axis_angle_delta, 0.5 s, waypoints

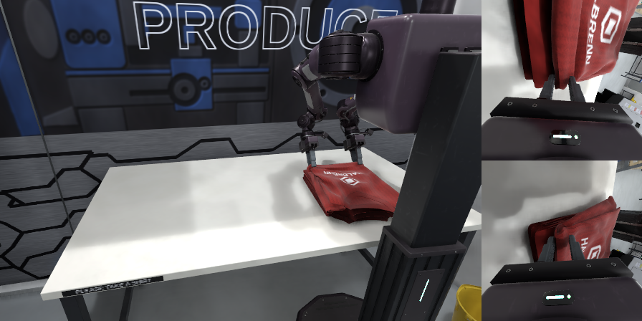R 421 -115 892, -61 0 -79, -79 0 61, 29. L 422 105 892, -62 0 -79, -79 0 62, 28. Base. Camera -615 569 1400, 91 -12 -41, -13 -99 1

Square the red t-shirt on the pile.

right position: 0.4 0.1 0.1; rotation: -0.17 -0.98 0.03 1.1
left position: 0.5 0.0 0.2; rotation: 0.01 -0.98 0.19 2.2
base: 0.0 0.0 0.0
